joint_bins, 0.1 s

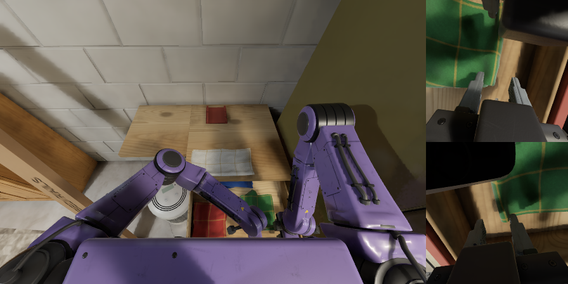R joints 104 3 -8 139 -17 38 -99, 175 -296 784, -5 -5 -100, 100 0 -5, 43. L joints 69 -16 58 93 -103 -62 51, 177 -185 784, -5 -24 -97, -100 -1 5, 45. Torso joints 825. Base. Head 0 54. Camera 123 0 1531, 58 0 -81, 0 -100 0

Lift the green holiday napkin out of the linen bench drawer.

124 127 129 125 129 130 128 116 124 130 128 126 125 128 126 113 128 128 128 128 128 128
